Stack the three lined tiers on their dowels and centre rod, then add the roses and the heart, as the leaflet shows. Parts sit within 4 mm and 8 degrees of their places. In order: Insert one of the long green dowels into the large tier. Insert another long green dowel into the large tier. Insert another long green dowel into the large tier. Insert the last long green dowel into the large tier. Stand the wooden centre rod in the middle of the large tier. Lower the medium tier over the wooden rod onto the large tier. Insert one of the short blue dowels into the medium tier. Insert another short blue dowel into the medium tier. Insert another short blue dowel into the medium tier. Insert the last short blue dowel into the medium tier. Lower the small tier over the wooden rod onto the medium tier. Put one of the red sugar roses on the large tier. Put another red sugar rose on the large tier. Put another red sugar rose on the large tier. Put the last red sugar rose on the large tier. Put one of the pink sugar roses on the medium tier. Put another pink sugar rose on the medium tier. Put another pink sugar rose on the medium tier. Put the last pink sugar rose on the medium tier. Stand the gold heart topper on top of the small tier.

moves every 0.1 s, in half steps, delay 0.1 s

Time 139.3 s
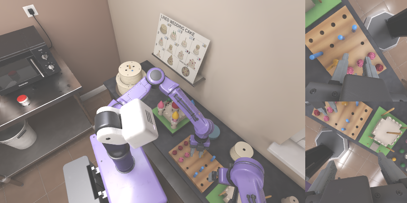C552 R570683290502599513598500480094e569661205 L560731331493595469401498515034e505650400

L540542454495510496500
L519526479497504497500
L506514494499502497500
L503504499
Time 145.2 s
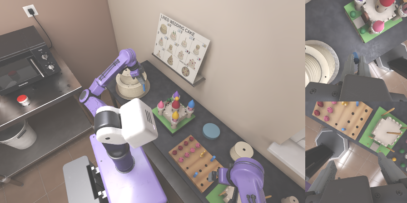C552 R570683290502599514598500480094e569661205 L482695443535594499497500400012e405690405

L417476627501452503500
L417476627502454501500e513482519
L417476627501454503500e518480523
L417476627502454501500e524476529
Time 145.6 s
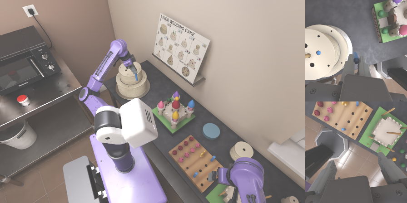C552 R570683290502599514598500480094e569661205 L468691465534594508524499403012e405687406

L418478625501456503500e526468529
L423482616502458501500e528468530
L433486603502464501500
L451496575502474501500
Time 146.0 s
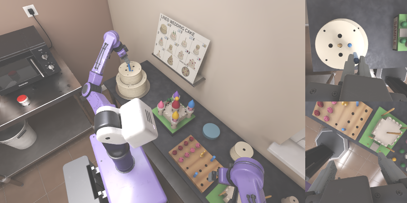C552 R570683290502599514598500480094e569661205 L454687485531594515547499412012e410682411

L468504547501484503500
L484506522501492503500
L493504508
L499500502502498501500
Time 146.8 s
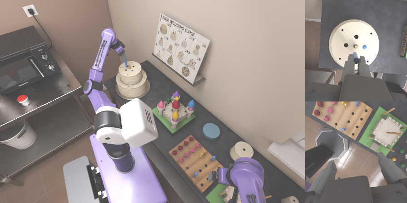C552 R570683290502599514598500480094e569661205 L449688493528594519556500417012e412679414

L494520494497500501500
L494528494
L494530494
L497528497499500502500
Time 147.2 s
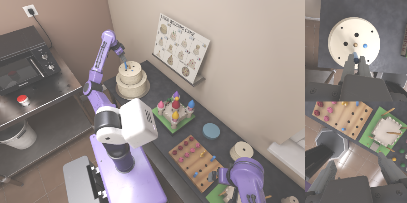C552 R570683290502599514598500480094e569661205 L448691492528594518556500417012e412681413

L498530499
L500542500
L500558500
L500576500
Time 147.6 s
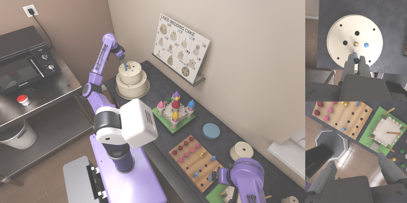C552 R570683289502599514598500480094e569661205 L448697492527595518556500417012e410683411

L500578500e493540481
L498568499
L501550498
L500528500
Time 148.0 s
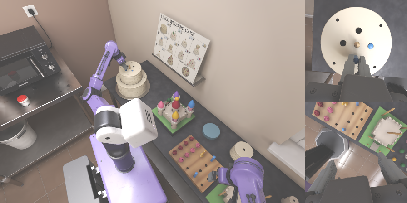C552 R570683290502599513598500480094e569661205 L448710492527595518556500417012e409689408

hold
hold
hold
L501500498500500500513
hold
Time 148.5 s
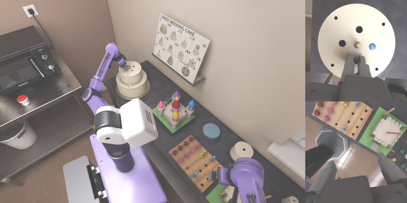C552 R570683290502599513598500480094e569661205 L448712492527595518556500417012e409691408

hold
hold
hold
hold
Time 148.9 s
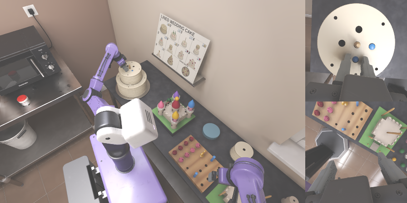C552 R570683290502599514598500480094e569661205 L448712492527595518556500417025e409691408

hold
L501486496
L506472487500504500503
L521464454500512500500
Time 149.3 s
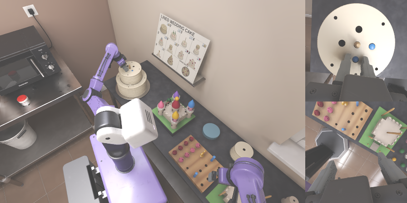C552 R570683290502599513598500480094e569661205 L448712492527595518556500417025e409691408

L539468418500520500503e479518474
L557482382500528500500e469530459
L567494362500534500503e467534452
L575504352498540499500e468530450
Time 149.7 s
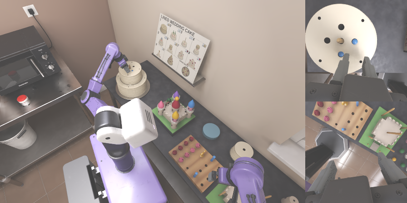C552 R570683290502599513598500480094e569662205 L453707481528594516548501412031e406693404

L578512349498544499500e472524455
L582514350498546499500e477520461
L585516353498548499500e484516472
L589516354496552499500e494510486
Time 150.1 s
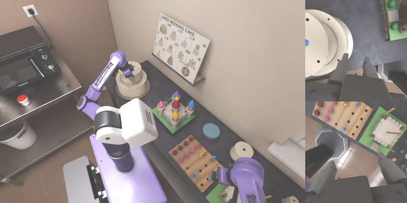C552 R570683290502599513598500480094e569661205 L466708456531594510526502403034e401697396

L592516357496556499500e503506499
L595516360496560499500e510500514
L597514363498564499500e520494530
L600514366498564499500e530486543
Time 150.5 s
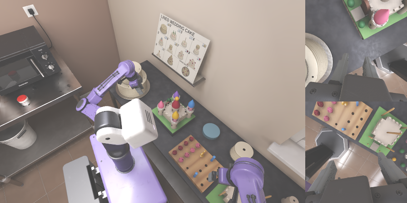C552 R570683290502599513598500480094e569661205 L482710432533594499494501400034e401699395

L602514367498564499500e542476558
L602514367499562497500e552466567
L600516366499560497500
L598520364499556497500
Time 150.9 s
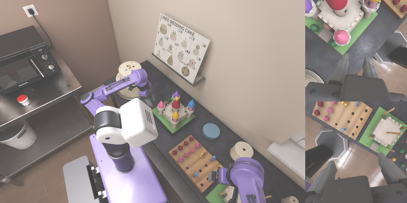C552 R570683290502599513598500480094e569661205 L499713410530595487459500409034e407695404

L597522363498550499500
L591524367498544499500
L584524376499536497500e628290558
L582526375499532497500e660294526
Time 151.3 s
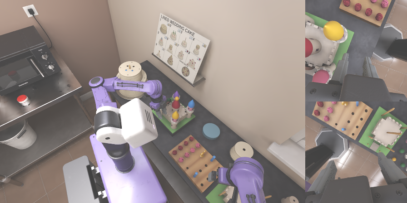C552 R570683290502599513598500480094e569661205 L516716386524595478433500426034e422674420

L583530367497532497500e686330497
L586532357497532497500e706376474
L587536354497530497500e706420455
L586536351497526497500e698456440
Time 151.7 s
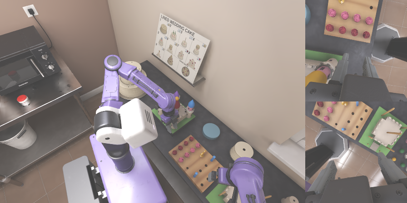C552 R570683290502599513598500480094e569661205 L530721365519595474420500440034e452642422

L584538350497524497500e686482425
L582538350497522497500e670500416
L579540351497522497500e656518405
L577544357497520497500e639530400
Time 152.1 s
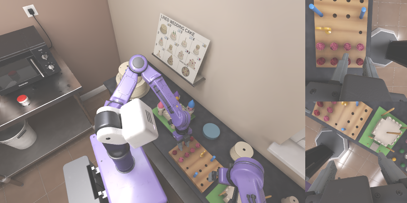C552 R570683290502599513598500480094e569662205 L544728340515594471412500452034e485636410

L573548366499518497500e620542400
L558546392499512497500
L538542428499508497500
L520528464
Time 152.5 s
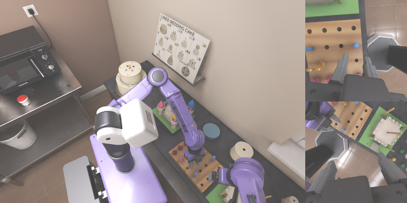C552 R570683290502599513598500480094e569661205 L556736317512594469407499462034e507642393

L509516486
hold
hold
hold
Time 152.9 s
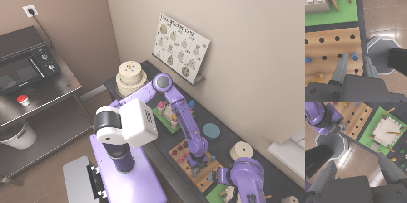C552 R570683290502599513598500480094e569662205 L559740313512594468407500464034e511645389

L500512500
L499524502
L499534502500502500500
L499534502
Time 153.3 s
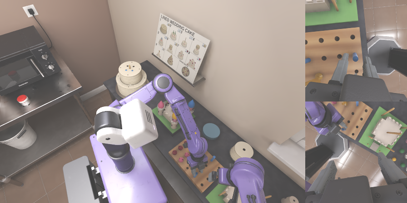C552 R570683290502599514598500480094e569662205 L559741313512594468407500464034e511645389

L500524500
hold
hold
L500500500500500500486
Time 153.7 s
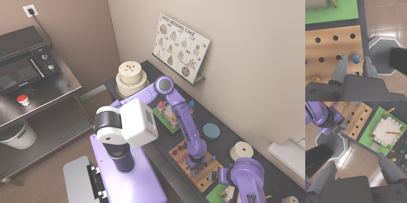C552 R570683290502599514598500480094e569662205 L559746313512594468407500464034e513648388

hold
hold
hold
L500500500500500500480
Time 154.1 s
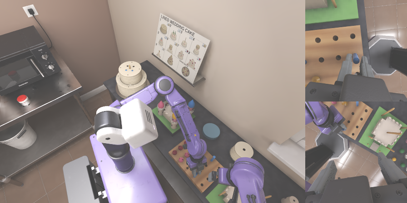C552 R570683290502599514598500480094e569662205 L559746313512594468407500464020e513648388

hold
hold
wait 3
L500484500
L497464501
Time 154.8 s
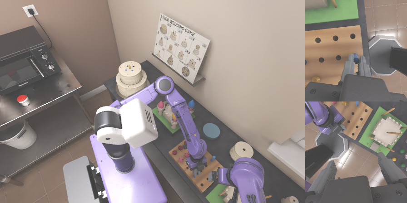C552 R570683290502599514598500480094e569662205 L559746313512594468407500464012e513648388

L496430507500498500500e474464521
L488406517e460454533
L476394543500494500500e439444552
L459396569500490500500e415442567
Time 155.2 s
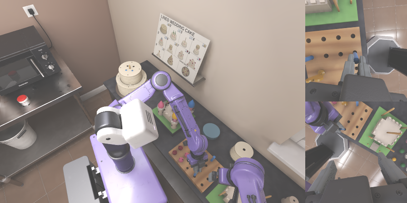C552 R570683290502599514598500480094e569662205 L558734315513594468407500463012e509643391

L444410595500486500500e394448581
L435426611500482500500e378462587
L430442620499480502500e365478587
L428454626499478502500e354494581
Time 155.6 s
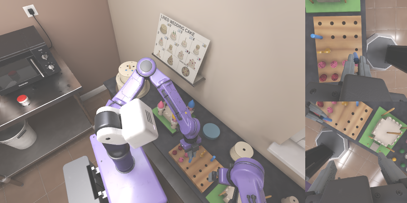C552 R570683290502599514598501480094e569662205 L549719330516594469410501455012e493633403

L425462627501478503500e346512574
L425466629501476503500
L424470631501476503500
L426474634501474503500
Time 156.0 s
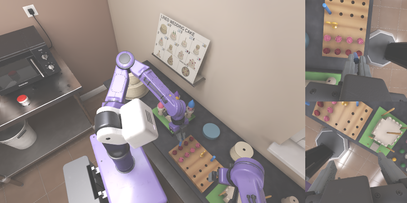C552 R570683290502599514598501480094e569662205 L536712352520594471417501444012e466634417

L426476634501472503500e333602530
L426478632501470503500
L429478630501468503500
L429480630501466503500
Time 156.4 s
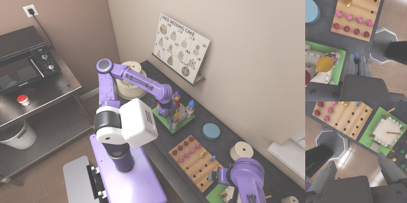C552 R570683290502599514598501480094e569662205 L524707375525594475428500431012e437650423

L430480633501462503500e407662462
L431478635501460503500
L431478637501458503500
L433478638501456503500
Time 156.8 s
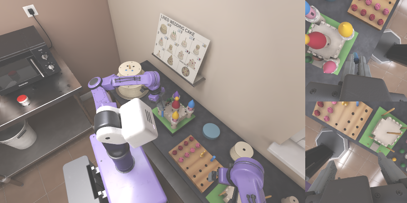C552 R570683290502599514598500480094e569661205 L512703397530593480444500417012e419679417

L433478636501454503500
L433478636501452503500
L435476637501452503500
L436476639501452503500e485510487
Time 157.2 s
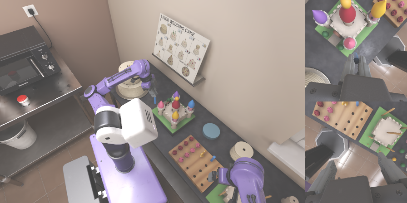C552 R570683290502599514598500480094e569661205 L501699420533594489468500405012e411688410

L436476639501452503500e495500496
L436476639501450503500e499496502
L437476637501450503500e502488507
L437476637502450501500
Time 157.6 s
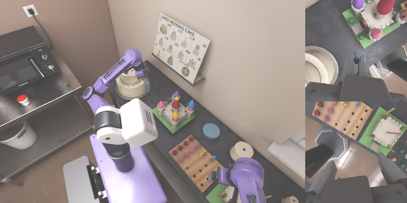C552 R570683290502599514598500480094e569662205 L490695443534594498496499400012e410689409

L439476638502452501500
L438474640502452501500
L438476640502454501500
L438476640502454501500
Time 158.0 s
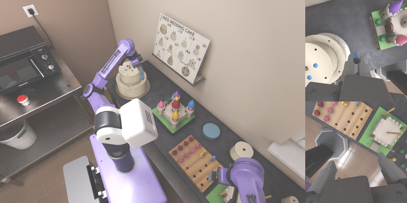C552 R570683290502599514598500480094e569662205 L479691466534594507523499403012e411685411

L438478640502454501500
L439480638501452503500
L444484629501456503500
L449490614503462503500
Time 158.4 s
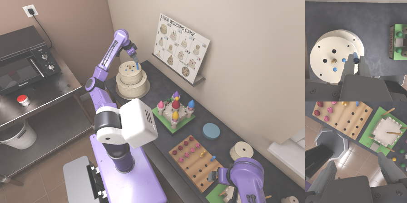C552 R570683290502599514598500480094e569662205 L469687490530594515548499412012e416677416

L463498583504472501500
L475506551504482501500
L488508524
hold
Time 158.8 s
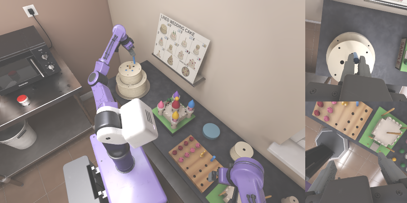C552 R570683290502599514598500480094e569662205 L463687503527594521561500421012e421669420

hold
hold
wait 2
L494510498
L493520496499500502500
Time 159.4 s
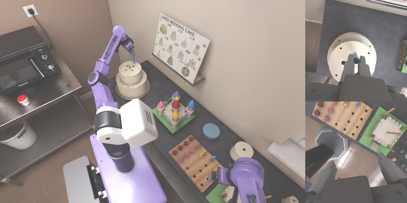C552 R570683290502599513598500480094e569662205 L463687504527594521562500421012e421669420

L492528493
L494530494
L495530496
L496530499
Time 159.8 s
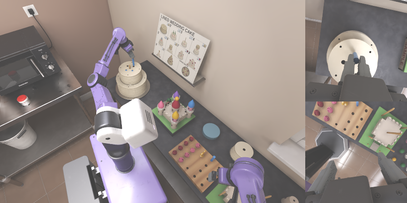C552 R570683290502599513598500480094e569662205 L461692503526594521562501421012e419671419

L498542499
L500558500
L500582500e490532493
L501586504e489530490
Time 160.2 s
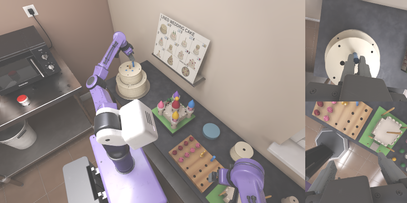C552 R570683289502599514598500480094e569662205 L461699502526594521562501421012e418674418

L499570502e492530491
L499552497500500500500
L499528497
hold
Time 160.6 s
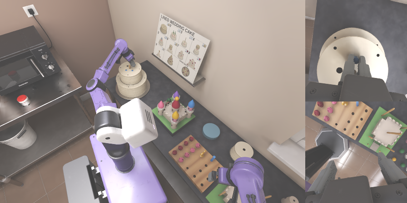C552 R570683290502599514598500480094e569662205 L461711503526594521562501421012e416679416

L500504500
hold
hold
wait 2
L502498501
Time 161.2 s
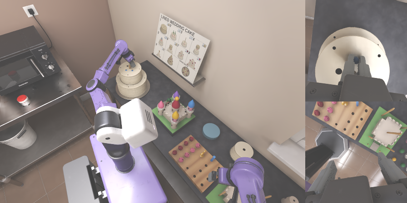C552 R570683290502599514598500480094e569662205 L461712503526594521562501421012e416680416

hold
hold
hold
L501498498500500500513
hold
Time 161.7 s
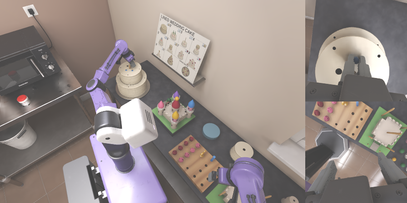C552 R570683290502599514598500480094e569662205 L461712503526594521562500421012e416680416

hold
hold
hold
hold
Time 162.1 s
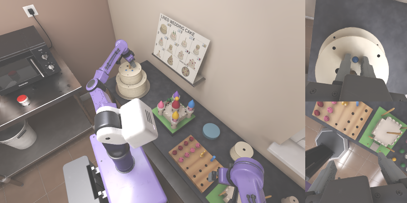C552 R570683290502599514598500480094e569662205 L461712503526594521562500421025e416680416

hold
L500500500
L503492499
L505478497
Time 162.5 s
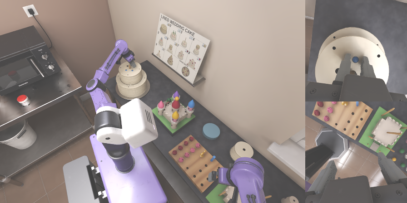C552 R570683290502599514598500480094e569662205 L461712503526594521562500421025e416680416

L524464485500506500503
L554454463500516500500
L587454440500526500503
L610458420500534500500
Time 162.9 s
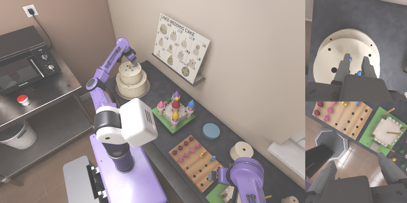C552 R570683290502599513598500480094e569662205 L467706499527594520558501418031e416679416

L620466406500538500503
L625472399498542499500
L622476394498542499500
L620480389498544499500
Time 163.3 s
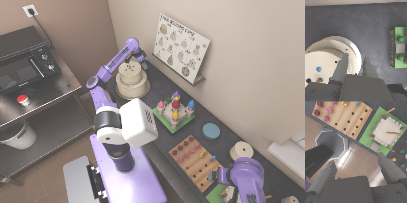C552 R570683290502599513598500480094e569662205 L487700484530594513538501408034e417676417

L617480384499544497500
L612482380499544497500
L607482377499544497500
L602484373498544499500
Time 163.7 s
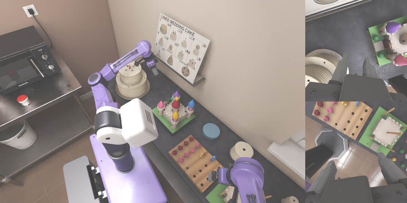C552 R570683290502599513598500480094e569662205 L507697465533594505514501401034e420672419

L599486368498542499500
L596490365498540499500
L592496364499538497500
L588500362499538497500
